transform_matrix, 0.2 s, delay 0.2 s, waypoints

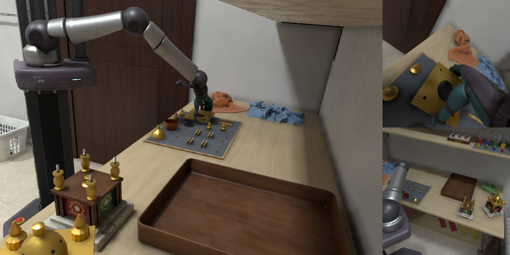R 208 648 29, 0 1 -100, -62 78 1, 96, tips 16 -22 118, 21 112 120, 4 109 124, -12 111 119, -28 105 102. Camera 1263 -112 472, -77 52 -37, 53 84 8
matrix: -0.784 -0.621 -0.004 0.208 -0.621 0.784 0.012 0.648 -0.004 0.011 -1.000 0.029; gripper: 0.096; thumb: 0.016 -0.022 0.118; index: 0.021 0.112 0.120; middle: 0.004 0.109 0.124; ring: -0.012 0.111 0.119; little: -0.028 0.105 0.102

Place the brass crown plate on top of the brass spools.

matrix: -0.790 -0.614 -0.007 0.207 -0.614 0.789 0.007 0.648 0.001 0.010 -1.000 0.037; gripper: 0.058; thumb: 0.015 0.017 0.126; index: 0.021 0.087 0.129; middle: 0.004 0.089 0.126; ring: -0.013 0.099 0.122; little: -0.028 0.096 0.107
